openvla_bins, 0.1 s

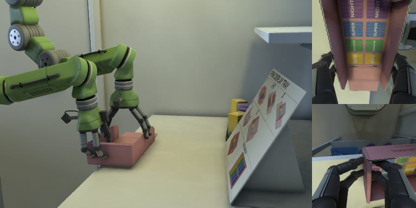R -167 151 1063, 17 94 29, 23 -32 92, 4, tips 18 -6 138, 18 14 142, -18 14 142, -18 -5 143. L -101 97 1204, 2 98 21, -97 -3 24, 126, tips 19 76 145, 18 -76 145, -18 -75 145, -18 76 145. Base. Camera 405, -2 -98 -21

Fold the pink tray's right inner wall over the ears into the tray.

128 130 129 128 128 128 0 128 128 128 128 128 128 128 128 128 128 128 128 128 128 128 128 128 128 243 128 130 127 128 125 127 128 125 127 128 131 127 128 128 128
